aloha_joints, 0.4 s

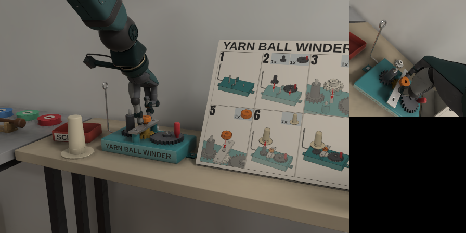R joints 13 30 101 11 0, 654 -126 824, 0 0 -100, 97 -23 0, 15, tips 15 25 125, 15 66 126, 7 44 72. Torso joints 479. Base. Camera -150 -388 1062, 94 22 -27, 22 -97 -2
[0.234, 0.532, 1.768, 0.196, -0.005, 0.16, 0.015, 0.025, 0.125, 0.015, 0.066, 0.126, 0.007, 0.044, 0.072, 0.479, 0.000, 0.000, 0.000]

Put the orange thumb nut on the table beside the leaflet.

[0.234, 0.532, 1.768, 0.196, -0.005, 0.21, 0.015, 0.023, 0.125, 0.015, 0.069, 0.125, 0.007, 0.044, 0.074, 0.479, 0.000, 0.000, 0.000]
